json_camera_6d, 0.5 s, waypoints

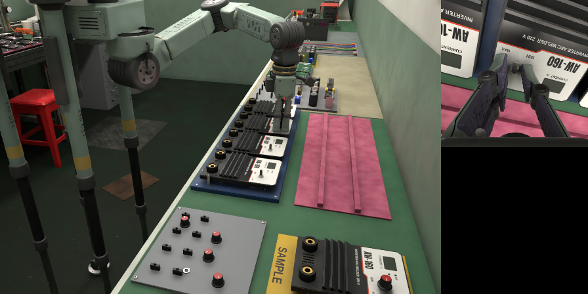R 171 -66 1045, 0 89 45, -2 -45 89, 17. Base. Camera 1264, 0 -89 -45
{"arm": {"position": [0.171, -0.066, 1.045], "rotation": [-1.000, 0.010, -0.013, -0.016, -0.449, 0.894], "gripper": 0.017}, "base": [0.000, 0.000, 0.000]}

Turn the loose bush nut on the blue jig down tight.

{"arm": {"position": [0.167, -0.067, 1.051], "rotation": [-0.448, 0.405, -0.797, -0.894, -0.198, 0.402], "gripper": 0.017}, "base": [0.000, 0.000, 0.000]}
